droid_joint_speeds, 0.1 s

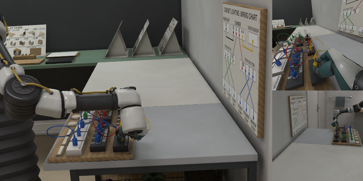R joints 0 54 81 114 -71 -36, 374 -365 870, -19 65 -74, 89 43 14, 0, tips 18 37 124, 16 60 127, 7 45 63, -10 43 56, -22 41 51. Torso joints 398. Base. Camera -195 -1494 1363, 47 84 -25, 86 -50 -6

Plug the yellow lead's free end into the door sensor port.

[-0.01, 0.00, 0.02, 0.00, 0.01, 0.01, 0.95, -0.008, -0.025, 0.002, -0.009, 0.029, 0.003, 0.000, 0.000, 0.000, 0.000, 0.000, 0.000, 0.000, 0.000, 0.000, 0.001, 0.000, 0.000, 0.00]
